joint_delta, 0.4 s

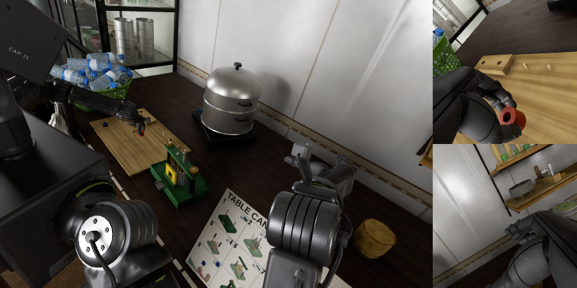R joints 136 123 -81 136 81 -67 92, 341 -441 496, 81 48 -33, 53 -84 10, 81, tips 13 -10 103, 18 89 104, 3 90 105, -11 90 102, -24 88 86. L joints 85 48 -109 94 40 -65 104, 605 280 98, 12 -4 -99, -81 -58 -7, 19, tips 12 -21 104, 21 -50 105, 5 -53 106, -8 -36 47, -18 -35 43. Torso joints 683. Base. Camera -58 -408 752, 74 32 -59, 49 -86 14

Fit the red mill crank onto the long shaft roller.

R500501500500500500500500t500500500 L516521492542428636434485t503472490i496516493m499516492r500501500l500500500 B500500500
